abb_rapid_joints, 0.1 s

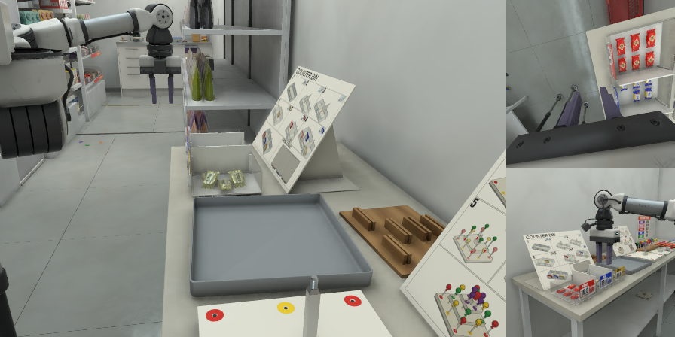R joints -98 103 80 87 77 100 115, 572 435 1032, 0 0 -100, 95 -30 0, 35. Torso joints 614. Base. Camera 274 -707 1247, 44 83 -35, 89 -46 2
MoveAbsJ [-97.6,103.5,80.2,87.2,77.1,100.3,115.5], vmax, fine, tool0;
g_MoveTo 35.2;
Set_torso [613.8];
Set_base [0.0,0.0,0.0];

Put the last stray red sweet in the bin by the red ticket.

Stop;
